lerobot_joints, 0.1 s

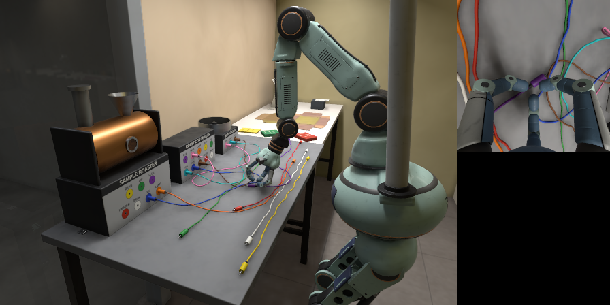R joints 6 33 143 -28 -30 58, 364 18 21, 40 18 -90, 76 -61 22, 20, tips 0 -18 133, 16 9 133, -15 9 133. Torso joints 287. Base. Camera 4 1033 534, 40 -85 -34, -91 -42 -1
{"j1.pos": 5.5, "j2.pos": 33.5, "j3.pos": 143.4, "j4.pos": -27.6, "j5.pos": -30.1, "j6.pos": 57.9, "grip.pos": 14, "thumb_x.pos": 0.0, "thumb_y.pos": -18.3, "thumb_z.pos": 132.9, "index_x.pos": 15.7, "index_y.pos": 8.6, "index_z.pos": 132.8, "middle_x.pos": -15.4, "middle_y.pos": 8.9, "middle_z.pos": 132.7, "t1.pos": 287.3, "forward.pos": 0.0, "left.pos": 0.0, "turn_left.pos": 0.0}

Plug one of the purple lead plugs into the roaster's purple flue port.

{"j1.pos": 3.5, "j2.pos": 36.0, "j3.pos": 144.0, "j4.pos": -17.9, "j5.pos": -34.6, "j6.pos": 56.3, "grip.pos": 14, "thumb_x.pos": 0.0, "thumb_y.pos": -18.3, "thumb_z.pos": 133.0, "index_x.pos": 15.9, "index_y.pos": 8.6, "index_z.pos": 132.8, "middle_x.pos": -15.3, "middle_y.pos": 8.5, "middle_z.pos": 132.6, "t1.pos": 287.3, "forward.pos": 0.0, "left.pos": 0.0, "turn_left.pos": 0.0}
